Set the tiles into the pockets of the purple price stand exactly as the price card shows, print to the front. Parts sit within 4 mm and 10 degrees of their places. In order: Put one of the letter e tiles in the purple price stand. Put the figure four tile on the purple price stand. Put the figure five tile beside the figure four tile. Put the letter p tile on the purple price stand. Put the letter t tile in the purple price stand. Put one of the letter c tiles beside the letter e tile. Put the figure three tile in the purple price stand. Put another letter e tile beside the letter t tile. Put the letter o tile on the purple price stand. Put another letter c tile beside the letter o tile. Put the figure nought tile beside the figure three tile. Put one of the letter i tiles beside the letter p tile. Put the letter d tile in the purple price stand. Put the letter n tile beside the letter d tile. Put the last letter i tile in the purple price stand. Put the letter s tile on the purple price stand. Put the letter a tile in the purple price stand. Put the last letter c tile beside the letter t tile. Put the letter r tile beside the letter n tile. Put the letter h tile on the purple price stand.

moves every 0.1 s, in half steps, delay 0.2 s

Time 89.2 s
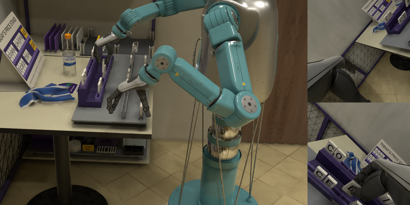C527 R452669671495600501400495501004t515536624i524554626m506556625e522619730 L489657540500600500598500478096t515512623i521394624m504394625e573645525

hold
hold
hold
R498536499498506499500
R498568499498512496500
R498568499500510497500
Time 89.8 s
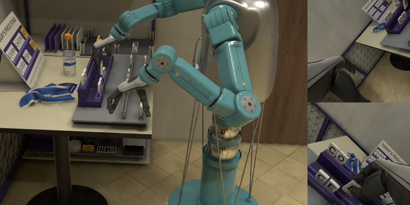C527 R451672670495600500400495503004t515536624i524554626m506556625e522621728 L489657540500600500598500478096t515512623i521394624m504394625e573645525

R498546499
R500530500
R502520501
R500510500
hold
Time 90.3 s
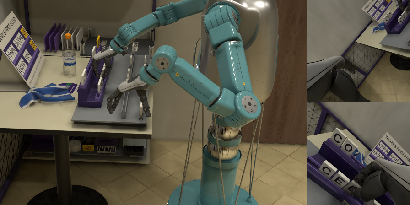C527 R451684670496600500400496507004t515536624i524554626m506556625e523627725 L489657540500600500598500478096t515512623i521394624m504394625e573645525

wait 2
R500502500t501505498i500497499m500498499
Rt501500500i500499500m500499500
Rt500499500i500501500m500501500
Rt500499500i500502500m500502500
R500498500t500498500i500503500m500503500
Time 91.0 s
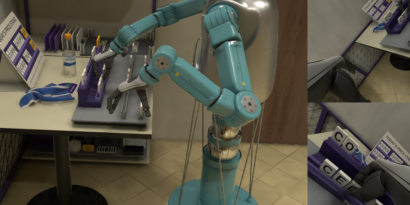C527 R451685670496600500400496507006t515535624i524555626m506556625e523627725 L489657540500600500598500478096t515512623i521394624m504394625e573645525

R500494500t500498500i500503500m500503500
R500482500t500493500i500510500m500508500
R502472501t500495500
R517466504500498500500t500496500e500480520
R535466510
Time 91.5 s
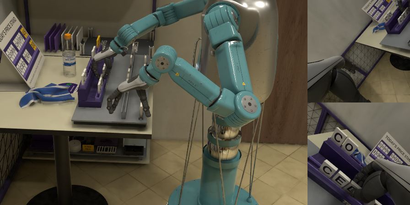C527 R451683670496600500400496507017t515530624i524562626m506562625e523626726 L489657540500600500598500478096t515512623i521394624m504394625e573645525

R563476518500496500500m500501500
R584490523500494500500
R595506526500494500500
R593516525500496500500e545512554
R575518519500496500500e537508541
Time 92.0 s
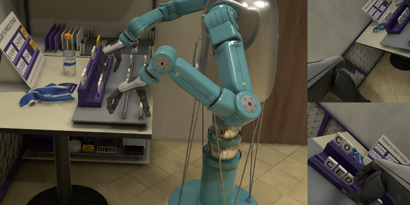C527 R466677674495600500400495504023t515528624i524566626m506566625e530626739 L489657540500600500598500478096t515512623i521394624m504394625e573645526

R552516513e527508527
R527510507e513504512
hold
hold
hold
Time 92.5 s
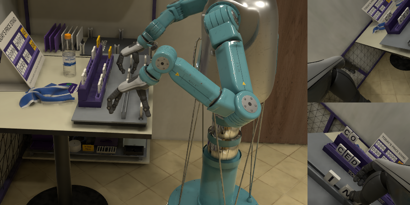C527 R480680678495600500400495502023t515528624i524566626m506566625e536627745 L489657540500600500598500478096t515512623i521394624m504394625e573645526

R498518499t500505500i500494500m500495500
R498536499
R498536499t500505500i500493500
R500522500t500505500i500493500m500495500
R500512500t500504500i500493500m500495500
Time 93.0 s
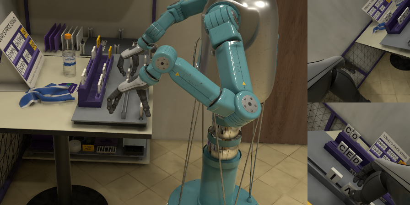C527 R480685678495600500400495502015t515532624i524561626m506562625e537630744 L489657540500600500598500478096t515512623i521394624m504394625e573645526

Rt500504500i500493499m500495500
Rt500505500i499494499m500495500
R500498500t500500499i499499499m500495500
R500482500t500503499i499498499m500499500
R494462501t501507498i499496499m500499499
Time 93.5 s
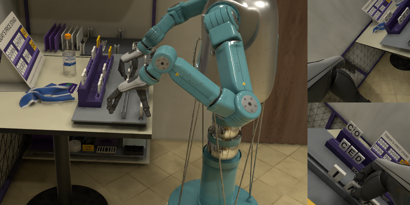C527 R480687678495600500400495502005t515535625i525554626m506556626e537630744 L489657540500600500598500478096t515512623i521394624m504394625e573645526

R472446497t501512497i499494499m500498498
R445438490t501513496i499493498m500496497e464464484
R426432487i498493497m499495497e454456475
R414428486i498493497m499494497e453454466
R410428485e455456460
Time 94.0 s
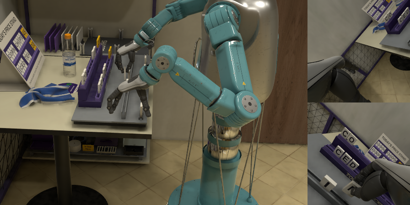C527 R472675676495600500400495502004t515536624i525553626m507556625e531623741 L489657540500600500598500478096t515512623i521394624m504394625e573645526

R407432485e457458454
R403440485500500503500e457462447
R401450483e460466439
R416474484e469478441
R437494489
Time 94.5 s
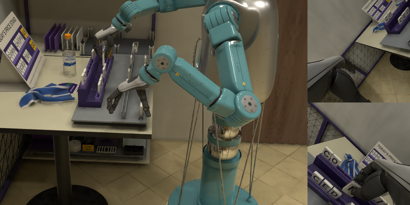C527 R447658672495600500400495502004t514536624i524553626m506556625e519612728 L489658540500600500598500478096t515512623i521394624m504394625e573645525

R465504494
hold
R499502502
hold
hold
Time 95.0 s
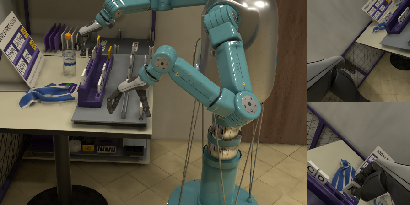C527 R436656670495600500400495502004t514536624i524553626m506556625e516611721 L489657540500600500598500478096t515512623i521394624m504394625e573645526

hold
R500536497499512502500
R500570497497522500500
R500570497497516500500
R500546500
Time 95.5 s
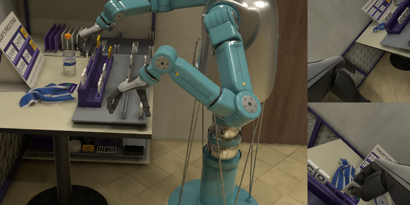C527 R436663670494600500401494509004t514536624i524553626m506556625e517615719 L489657540500600500598500478096t515512623i521394624m504394625e573645526

R502530501
R500520500
R501510498
R501504498
R500500500
